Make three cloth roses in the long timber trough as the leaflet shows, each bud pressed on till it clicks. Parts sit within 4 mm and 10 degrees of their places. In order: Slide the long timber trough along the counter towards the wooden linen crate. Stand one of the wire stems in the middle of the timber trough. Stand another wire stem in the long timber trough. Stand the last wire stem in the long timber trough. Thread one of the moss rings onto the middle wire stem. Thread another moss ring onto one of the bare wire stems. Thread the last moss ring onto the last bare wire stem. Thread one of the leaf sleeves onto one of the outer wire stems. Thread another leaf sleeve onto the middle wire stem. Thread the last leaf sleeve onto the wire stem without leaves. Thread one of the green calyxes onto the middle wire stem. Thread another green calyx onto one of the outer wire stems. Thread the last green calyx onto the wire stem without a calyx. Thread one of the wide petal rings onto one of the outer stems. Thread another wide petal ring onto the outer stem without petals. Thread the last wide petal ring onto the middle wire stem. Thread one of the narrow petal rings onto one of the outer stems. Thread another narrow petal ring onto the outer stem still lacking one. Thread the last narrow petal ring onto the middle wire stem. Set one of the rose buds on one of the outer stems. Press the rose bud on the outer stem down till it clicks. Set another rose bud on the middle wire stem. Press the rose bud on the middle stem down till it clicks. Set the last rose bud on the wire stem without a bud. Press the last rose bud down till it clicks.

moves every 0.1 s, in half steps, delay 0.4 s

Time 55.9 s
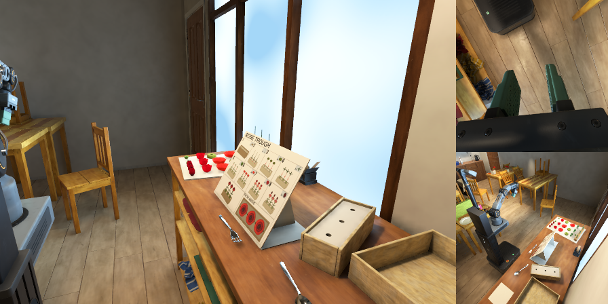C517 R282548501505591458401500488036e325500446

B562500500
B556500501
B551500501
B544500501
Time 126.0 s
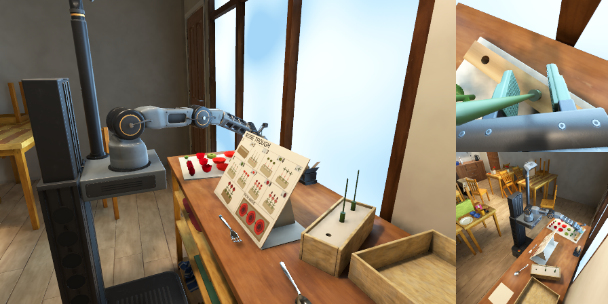C517 R552607626544564563582500443039e468547544

hold
hold
hold
hold
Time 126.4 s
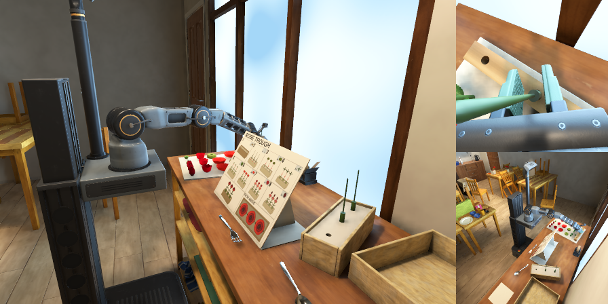C517 R552607626544564563582500443018e468547544

R500476500
R498450499
R499426497
R498422496
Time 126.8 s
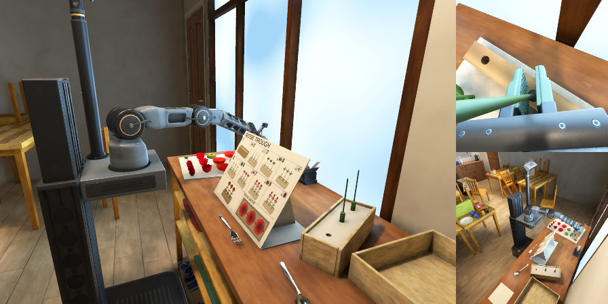C517 R552607626544564563582500443013e468547544

R501412494
R499402490
R499382486
R499368481
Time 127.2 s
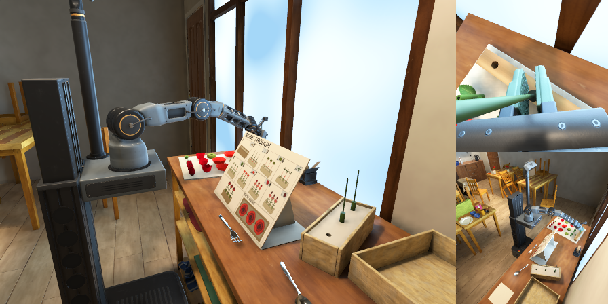C517 R552594625544564563582499443013e467535543

R500362479
R500362479
R500364477
R500368468502502501500
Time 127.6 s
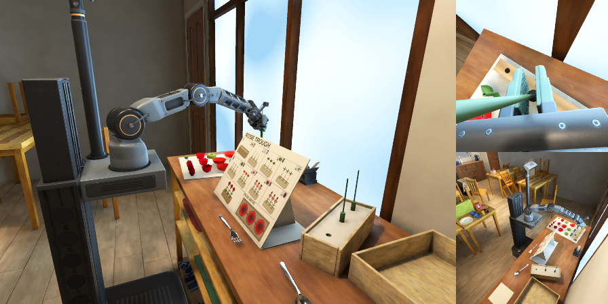C517 R552570623544564563582499443013e465519540

R502392436502506501500
R501424402500512500500
R500460375500516500500
R499486361499518502500
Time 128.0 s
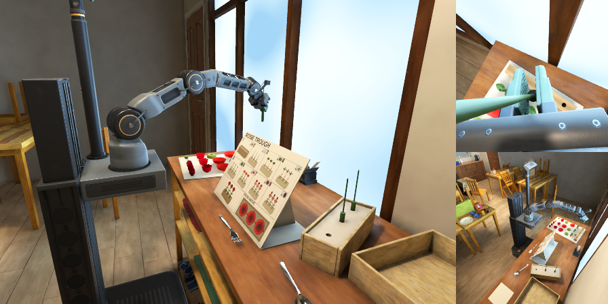C517 R552541617544564563582500442013e462507535

R501502358499518502500
R502504356497518501500
R502502356497520501500
R502502356500520500500
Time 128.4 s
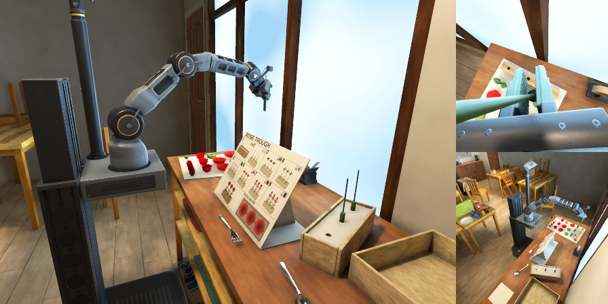C517 R553531594551564558575500434013e454490522

R502504356500520500500
R502504356500520500500
R501502358499520502500
R501502358499518502500
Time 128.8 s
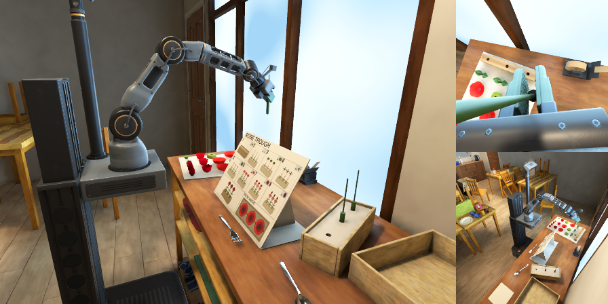C517 R553531564558564551566500425013e446480510

R502502356497518501500
R502504356498520499500
R504504357500520500500
R502502356500520500500
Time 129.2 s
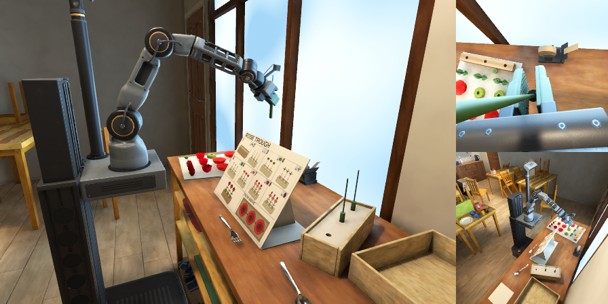C517 R554531534564564543555501417013e440475500

R502502356499520502500
R502502356499520502500
R504502357500520500500
R504502357500520500500
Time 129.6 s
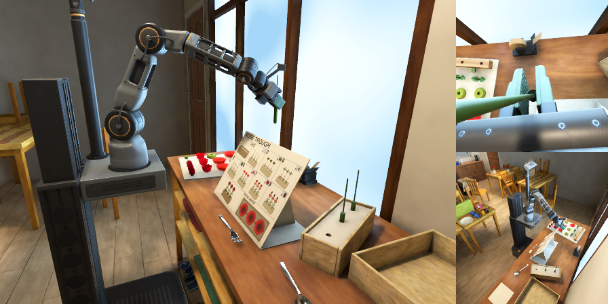C517 R554531504569564534543500410013e438474493

R502500356498520499500
R501500358498518499500
R501500358500518500500
R501500358500520500500
